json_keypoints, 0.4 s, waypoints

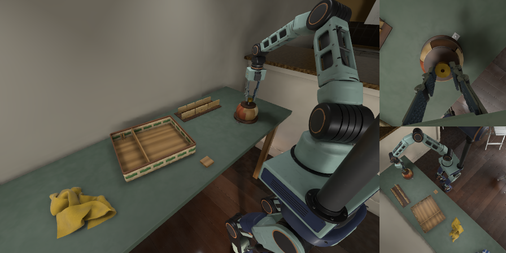R 563 -232 149, 0 -1 -100, -44 -90 1, 34. Base. Camera -129 544 643, 72 -36 -60, -45 -89 -1
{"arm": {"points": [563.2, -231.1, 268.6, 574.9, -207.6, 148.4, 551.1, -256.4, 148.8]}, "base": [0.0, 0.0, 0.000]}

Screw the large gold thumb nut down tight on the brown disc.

{"arm": {"points": [563.8, -228.6, 265.2, 574.0, -208.1, 145.0, 553.1, -250.8, 145.4]}, "base": [-0.1, 0.2, 0.000]}
